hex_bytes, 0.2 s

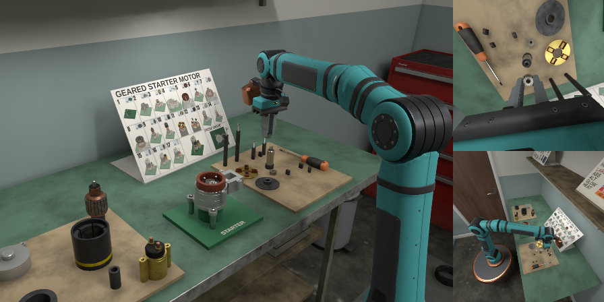R 154 522 1233, 1 100 1, -81 1 -58, 20. Base. Camera 654, 2 44 90, 100 -4 0

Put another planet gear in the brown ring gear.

8FAA117AD7F17F9766E9E800800800
